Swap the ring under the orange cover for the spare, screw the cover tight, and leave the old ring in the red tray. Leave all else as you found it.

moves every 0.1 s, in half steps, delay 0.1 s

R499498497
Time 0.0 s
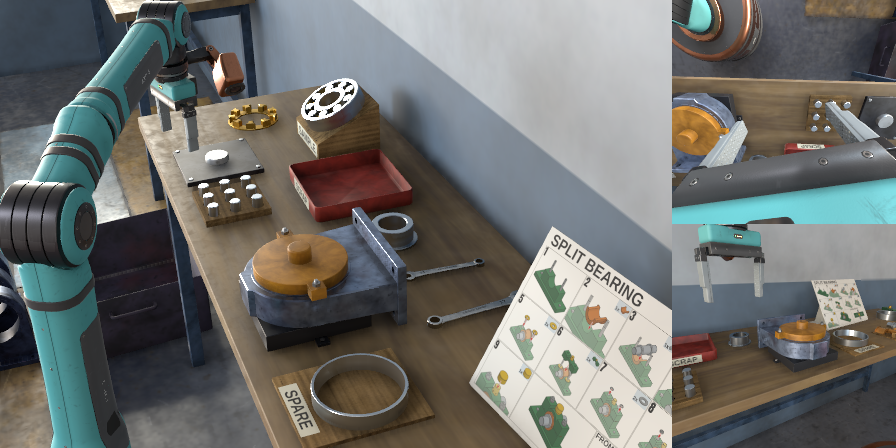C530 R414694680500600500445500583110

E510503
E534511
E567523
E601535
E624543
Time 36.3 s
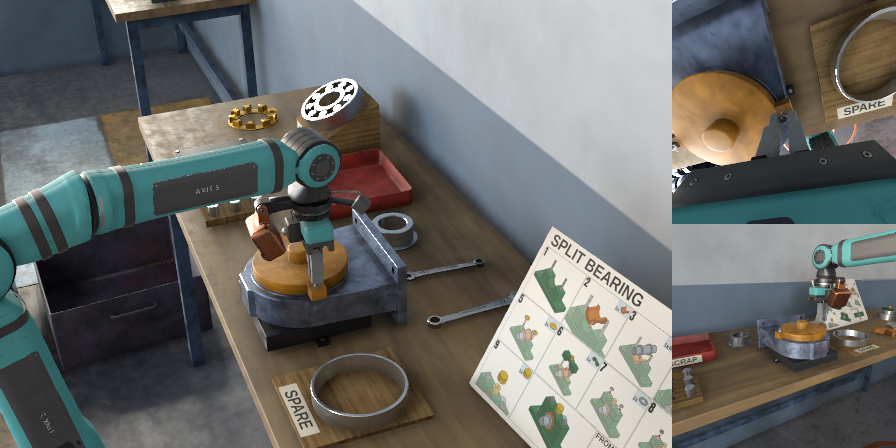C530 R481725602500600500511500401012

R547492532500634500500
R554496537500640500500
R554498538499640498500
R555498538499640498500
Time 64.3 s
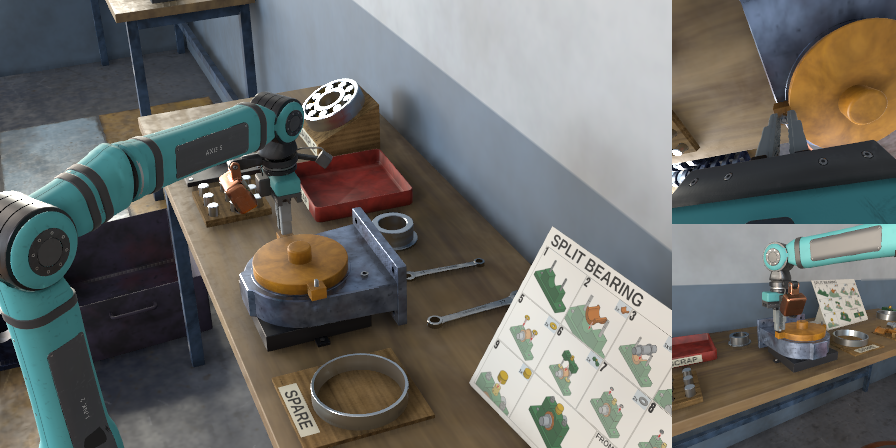C530 R465728647500600500532500405012

R498496499500500500509
R498498499
R499500497500530500500
R499500497500574500500
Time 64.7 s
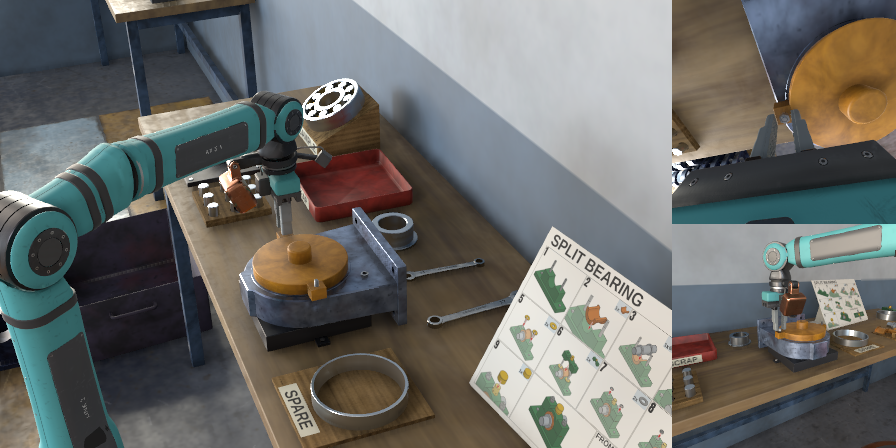C530 R464728647500600500532500405021

R499498497500616500500
R498498498500638500500
R498498498500646500500
R500498498500648500500
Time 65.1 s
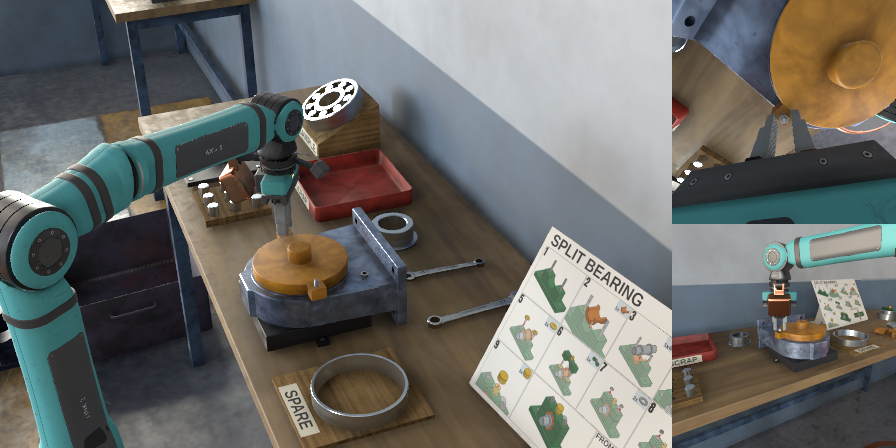C530 R464728647500600500472500404021

R499498498500648500500
R499496498502648499500
R499496499501648499500
R498496499501648498500
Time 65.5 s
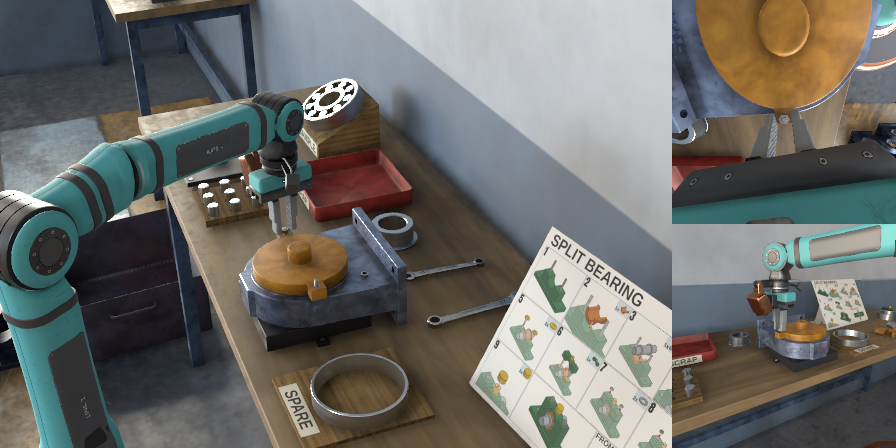C530 R464728647500600500410500456021

R499498497500648500500
R498498498500648500500
R498498498500648500500
R499498498500648500500
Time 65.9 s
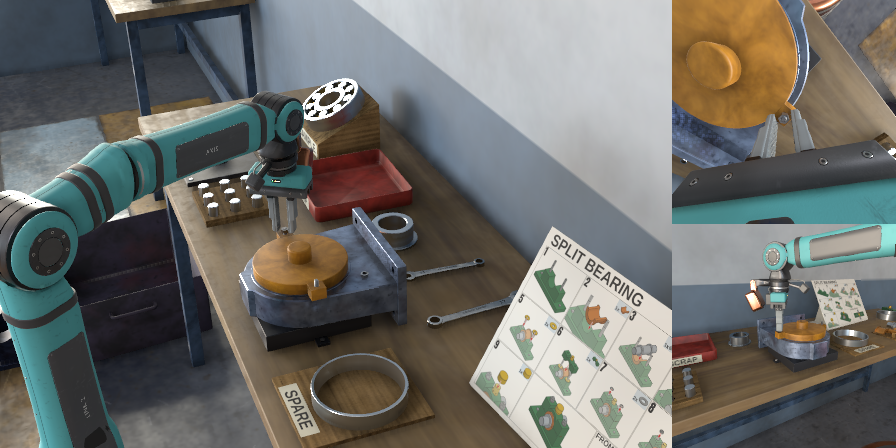C530 R464728647500600500407500537021

R499498498500648500500
R499498498500648500500
R498498499500648500500
R498498499499648497500
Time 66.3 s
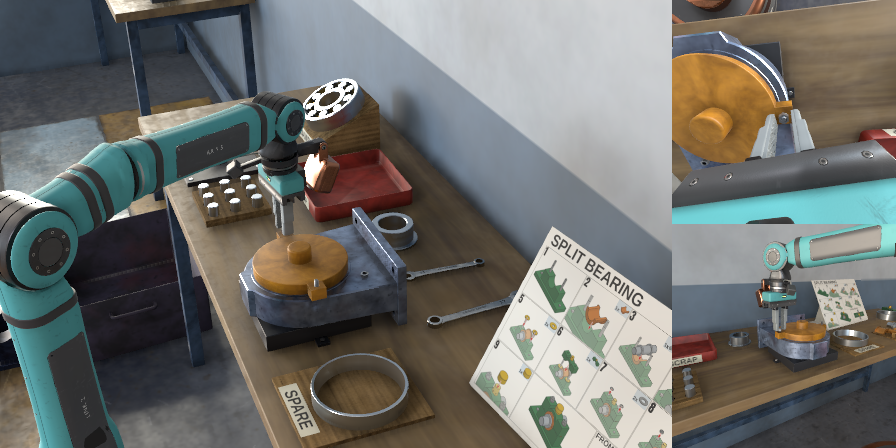C530 R464728647499600500465500594021

R499498498499648498500
R498498498500648500500
R500498498500648500500
R499498498500648500500
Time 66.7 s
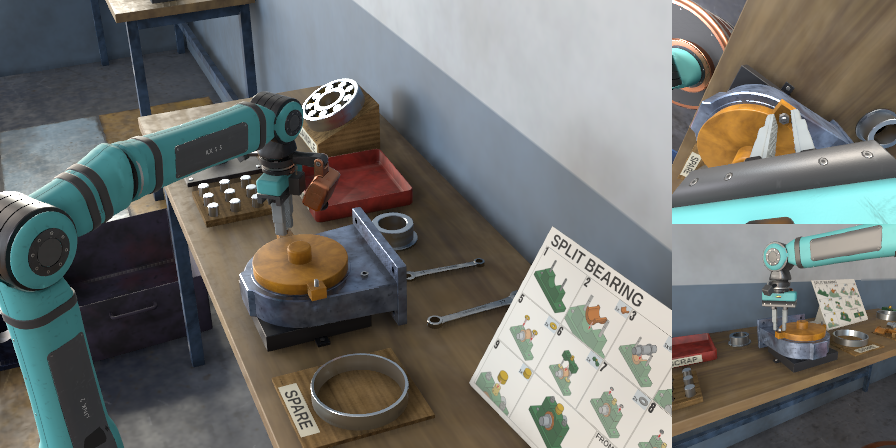C530 R464728647500600500545500589021

R499498498500646500500
R499498499500648500500
R498498499500648500500
R498498499500628500479
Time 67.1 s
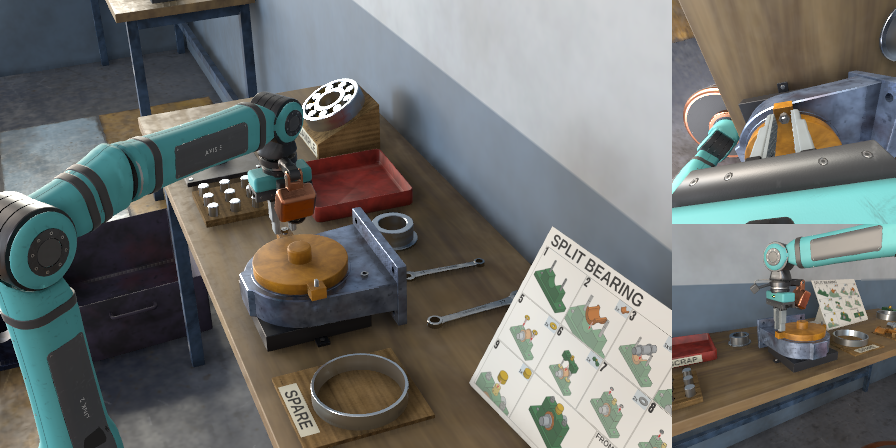C530 R464728647500600500596500527021

R500498500500584500500
hold
hold
R498496498500482500500
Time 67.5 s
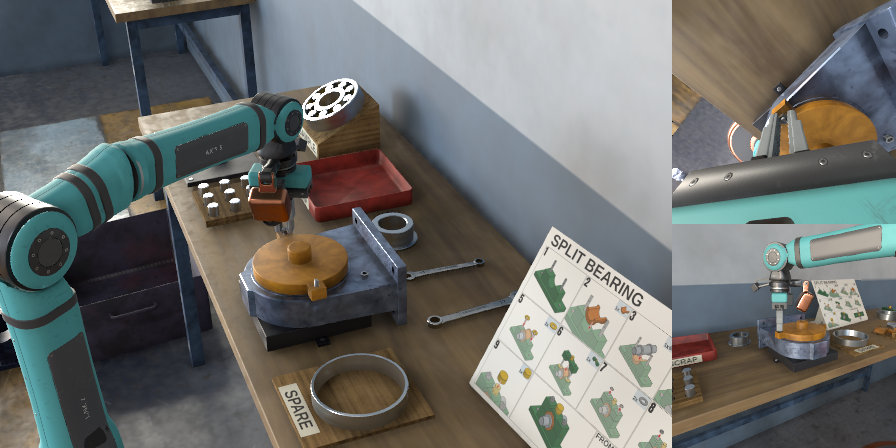C530 R465728647500600500598500481012

R498496498500436500500
R498496498500392500500
R498496498500366500500
R498496498500356500500
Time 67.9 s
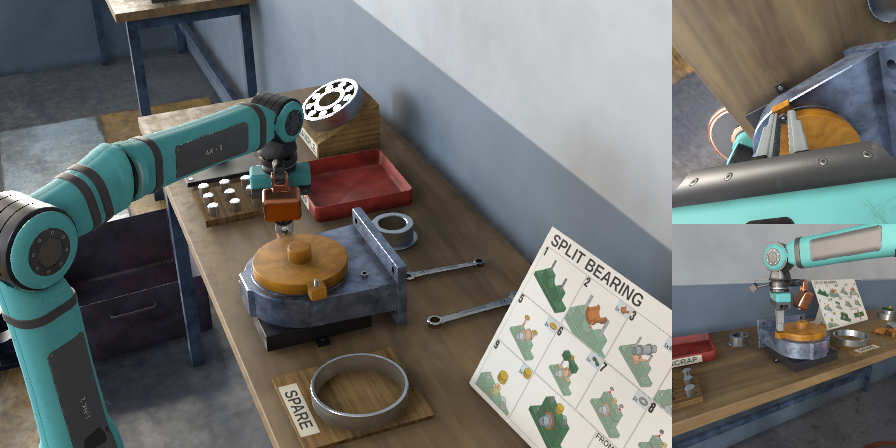C530 R464728647500600500599500517012

R499496498500354500500
R499496497500354500500
R498496499500354500500
R499496498500354500500
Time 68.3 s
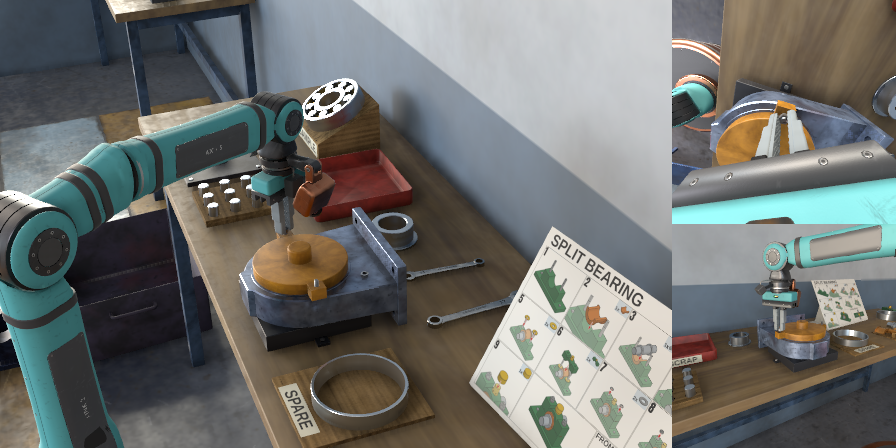C530 R464728647500600500555500583012

R499496498500352500500
R499496498500352500500
R500496500500352500500
R500496500500354500500
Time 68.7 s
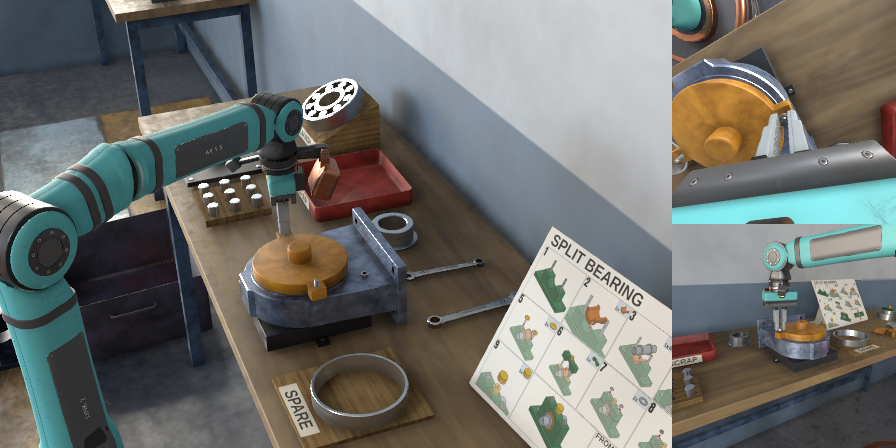C530 R464728647500600500476500597012

R500496500502354501500
R500496500502352501500
R500496500501352501500
R500496500500352500500
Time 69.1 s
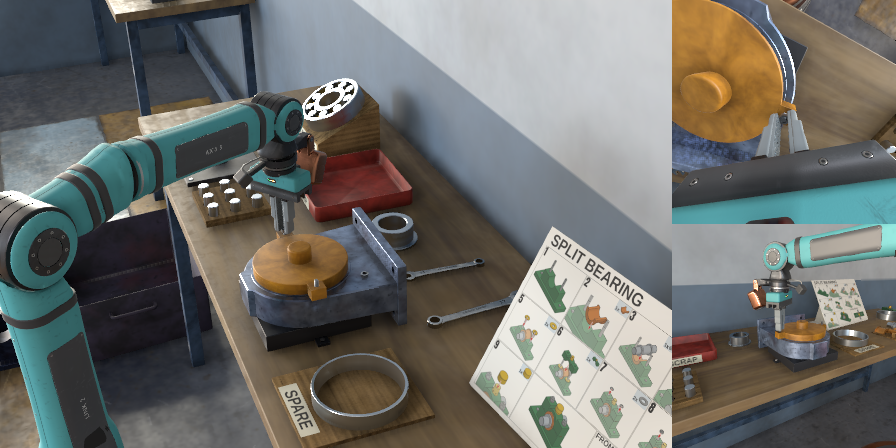C530 R464728647500600500412500548012

R498496501500354500500
R498496500502354500500
R498496500502354502500
R498496500502352500500
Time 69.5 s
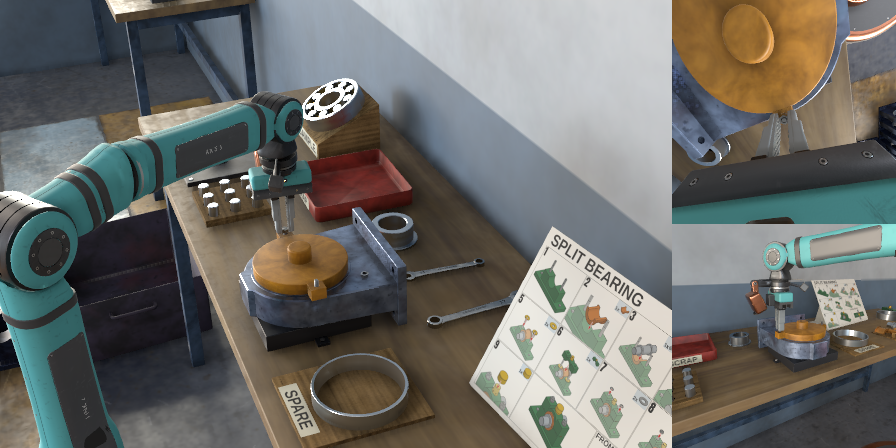C530 R465728647500600500405500469012

R498496499500352500500
R497496500500354500500
R497494500500354500500
R497494499500354500500
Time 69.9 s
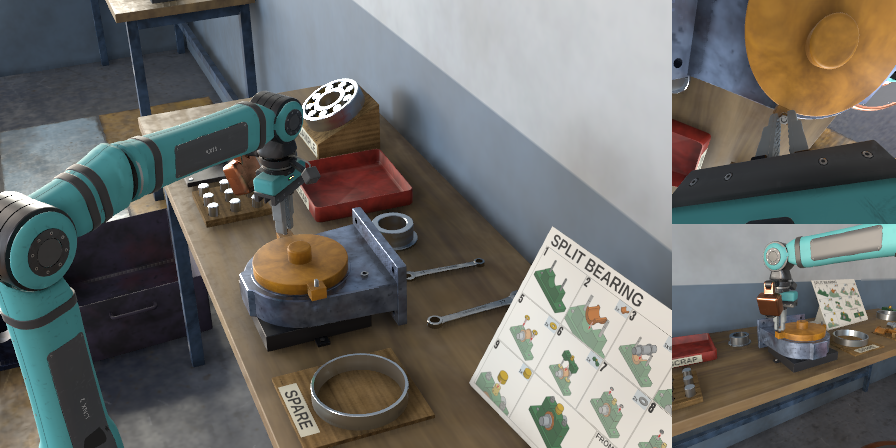C530 R465728647501600500459500409012

R497494499500362500500
R498496498500400500500
hold
hold
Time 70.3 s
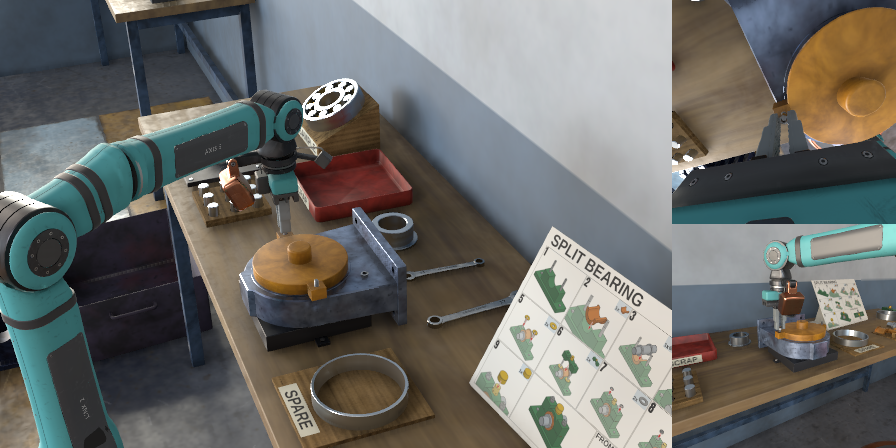C530 R464728647500600501527500404012

R498498499499494502500
hold
hold
R498498499500500500500
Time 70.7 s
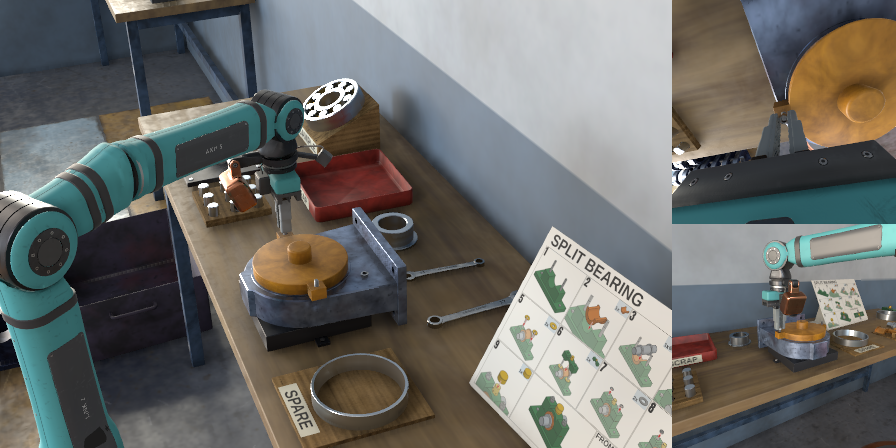C530 R465728647500600500532500405012

R501490498500518500500
R503478499500550500500
R517472499500586500500
R535478500500614500500
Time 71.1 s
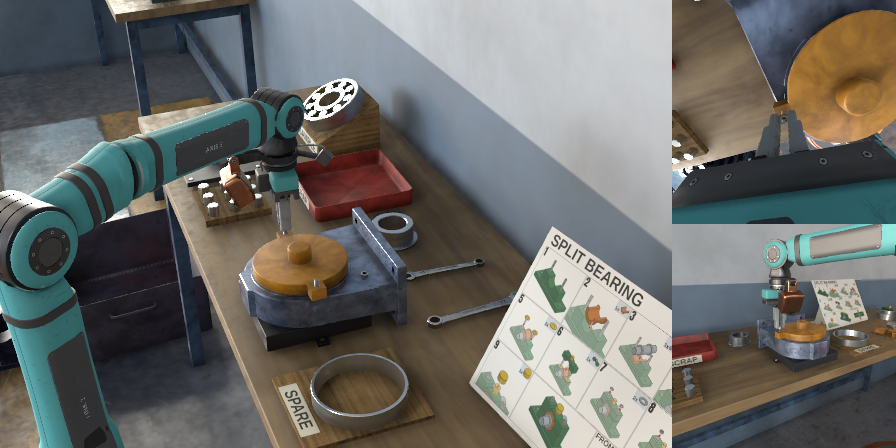C530 R465725647500600500511500401012

R554488502500630500500
R564494502500638500500
R566498502500640498500
R567498502499640498500
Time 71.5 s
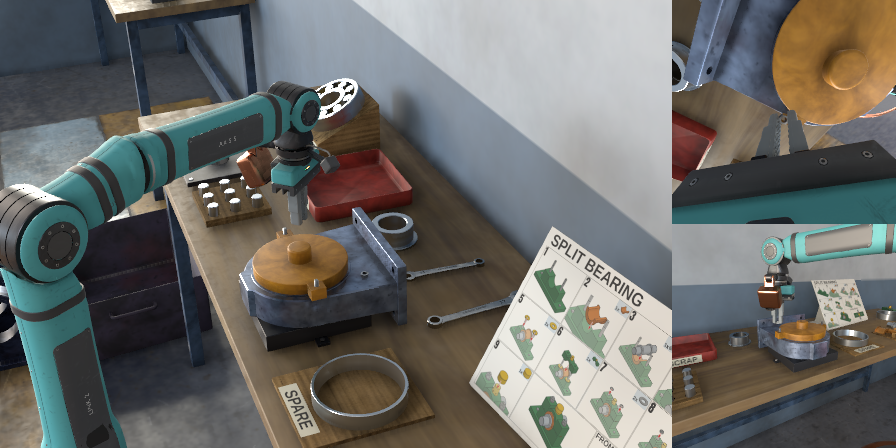C530 R475724648499600500440500420012

R566498501499640498500
R568498502501640499500
R562510502501630498500
R552530502501610498500
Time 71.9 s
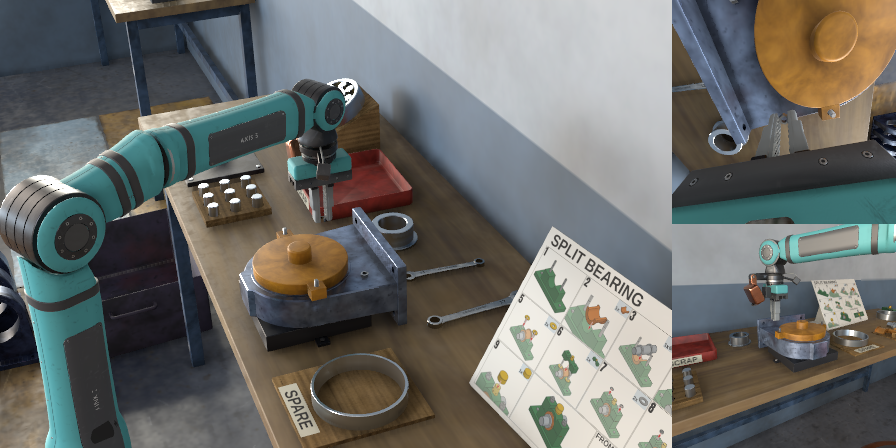C530 R484724649500600500403500476012

R536546500500578500500
R520552500500544500500
R506546499
R500536498
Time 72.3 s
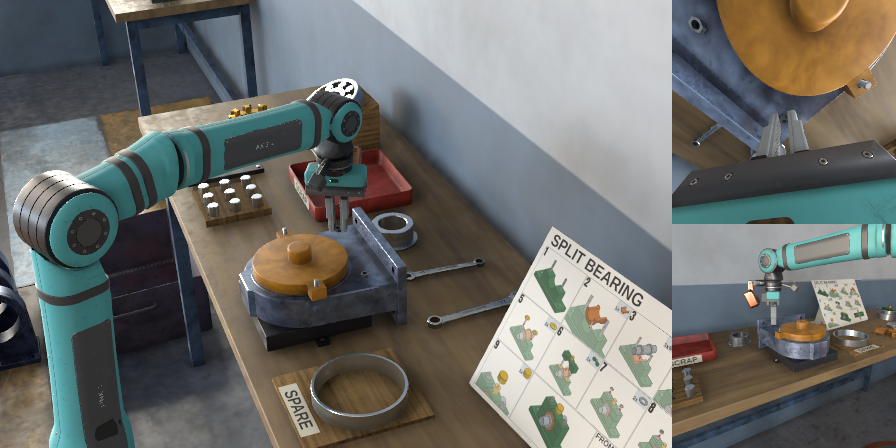C530 R490732649499600500402499519012

R500522498
R500510498
hold
hold
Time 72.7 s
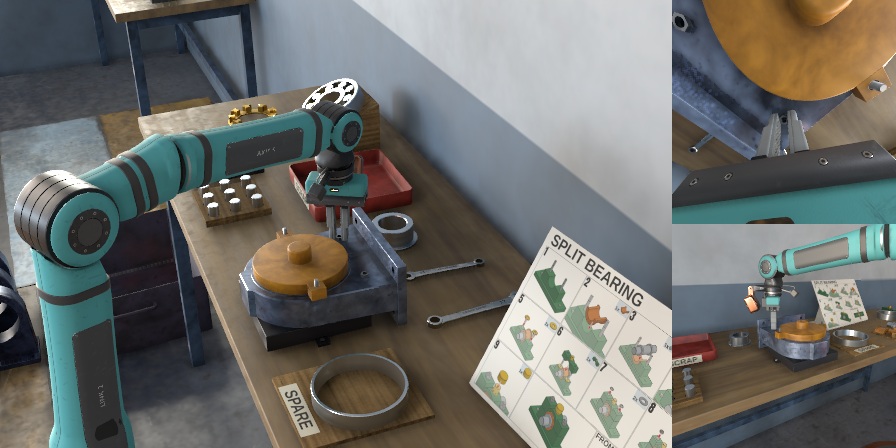C530 R490735649500600500402500519012

R498500498500500500512
hold
hold
hold
R500486498
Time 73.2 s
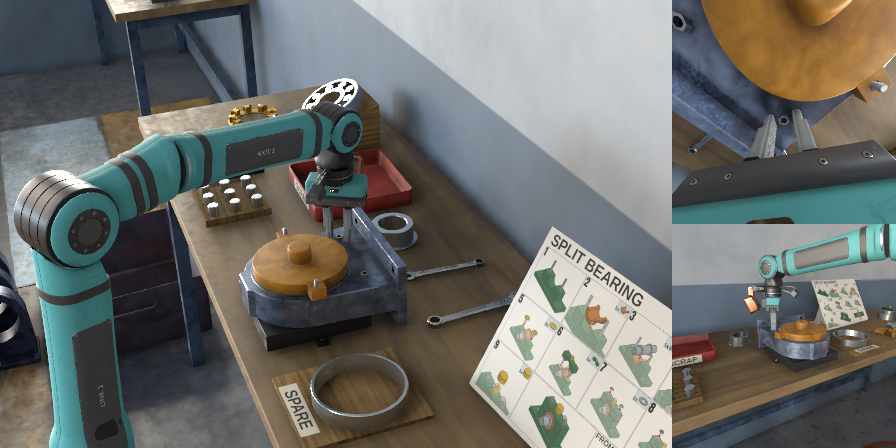C530 R490735649500600500402500519024

R500466498
R494436491500508500500
R486406480500522500500
R468404455500552500540
